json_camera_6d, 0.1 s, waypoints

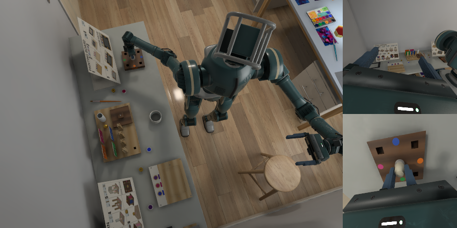R -282 -423 1703, -3 30 95, 28 92 -28, 25. L 522 153 1009, -100 10 1, -8 -85 52, 110. Base. Camera 1571, 3 -30 -95
{"right": {"position": [-0.282, -0.423, 1.703], "rotation": [0.959, -0.258, 0.115, 0.281, 0.917, -0.284], "gripper": 0.025}, "left": {"position": [0.522, 0.153, 1.009], "rotation": [-0.062, -0.516, -0.854, -0.076, -0.851, 0.519], "gripper": 0.110}, "base": [0.000, 0.000, 0.000]}

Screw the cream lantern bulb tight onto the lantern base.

{"right": {"position": [-0.281, -0.422, 1.704], "rotation": [0.962, -0.249, 0.109, 0.271, 0.919, -0.286], "gripper": 0.019}, "left": {"position": [0.522, 0.153, 1.009], "rotation": [-0.063, -0.516, -0.854, -0.076, -0.851, 0.519], "gripper": 0.110}, "base": [0.000, 0.000, 0.000]}
